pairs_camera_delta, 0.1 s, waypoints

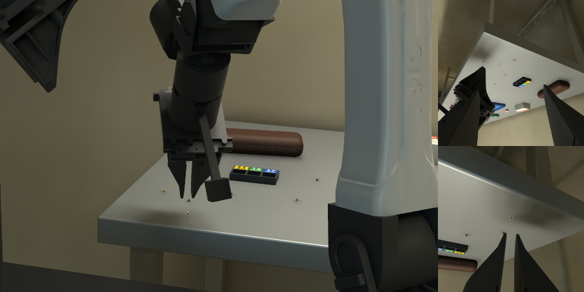R -38 54 903, -15 61 78, -98 1 -19, 11. L -217 -83 883, 53 73 43, -41 -22 88, 75. Camera 332, 5 -96 -27

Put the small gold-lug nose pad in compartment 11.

R: position x=-1 y=+8 z=+4 grip=+1 | L: position x=+0 y=+0 z=+0 rotation rx=-0.2 ry=-0.2 rz=+0.0
